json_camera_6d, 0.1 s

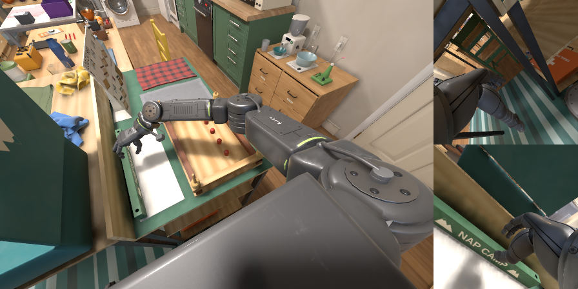R -328 33 582, -29 66 69, -83 18 -52, 36, tips 13 15 104, 20 64 106, 5 63 105, -8 34 55, -18 32 50. L -324 520 511, 0 57 83, 47 73 -50, 81, tips 13 10 103, 18 -89 104, 3 -90 105, -11 -90 102, -24 -88 86. Base. Camera 1435, 0 -56 -83
{"right": {"position": [-0.328, 0.033, 0.582], "rotation": [0.467, 0.730, -0.500, -0.834, 0.175, -0.523], "gripper": 0.036, "thumb": [0.013, 0.015, 0.104], "index": [0.020, 0.064, 0.106], "middle": [0.005, 0.063, 0.105], "ring": [-0.008, 0.034, 0.055], "little": [-0.018, 0.032, 0.050]}, "left": {"position": [-0.324, 0.520, 0.511], "rotation": [0.884, -0.386, 0.265, 0.468, 0.729, -0.499], "gripper": 0.081, "thumb": [0.013, 0.010, 0.103], "index": [0.018, -0.089, 0.104], "middle": [0.003, -0.090, 0.105], "ring": [-0.011, -0.090, 0.102], "little": [-0.024, -0.088, 0.086]}, "base": [0.000, 0.000, 0.000]}

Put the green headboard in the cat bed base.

{"right": {"position": [-0.340, 0.046, 0.589], "rotation": [0.479, 0.727, -0.492, -0.825, 0.182, -0.535], "gripper": 0.036, "thumb": [0.013, 0.014, 0.104], "index": [0.020, 0.064, 0.105], "middle": [0.005, 0.063, 0.105], "ring": [-0.008, 0.034, 0.055], "little": [-0.018, 0.032, 0.051]}, "left": {"position": [-0.324, 0.520, 0.511], "rotation": [0.884, -0.385, 0.265, 0.468, 0.730, -0.498], "gripper": 0.081, "thumb": [0.013, 0.010, 0.103], "index": [0.018, -0.089, 0.104], "middle": [0.003, -0.089, 0.105], "ring": [-0.011, -0.090, 0.102], "little": [-0.024, -0.088, 0.086]}, "base": [0.000, 0.000, 0.000]}
